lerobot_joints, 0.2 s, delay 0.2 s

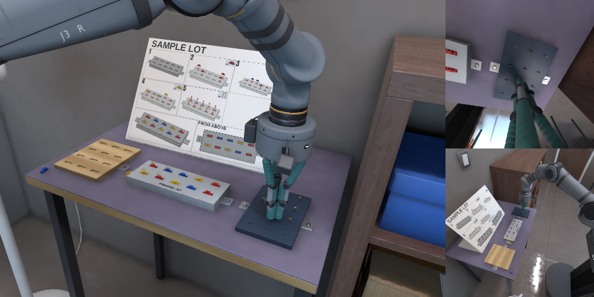R joints 27 2 65 65 -16 59 -105, 616 -304 25, 0 0 -100, 87 -50 0, 2. Torso joints 773. Base. Camera 84 -426 441, 81 36 -46, 43 -90 4
{"j1.pos": 27.3, "j2.pos": 1.7, "j3.pos": 64.5, "j4.pos": 65.1, "j5.pos": -15.8, "j6.pos": 58.8, "j7.pos": -104.7, "grip.pos": 2, "t1.pos": 772.6, "forward.pos": 0.0, "left.pos": 0.0, "turn_left.pos": 0.0}

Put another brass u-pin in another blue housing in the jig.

{"j1.pos": 27.4, "j2.pos": 1.7, "j3.pos": 63.1, "j4.pos": 65.6, "j5.pos": -16.1, "j6.pos": 59.9, "j7.pos": -105.1, "grip.pos": 0, "t1.pos": 772.7, "forward.pos": 0.0, "left.pos": 0.0, "turn_left.pos": 0.0}
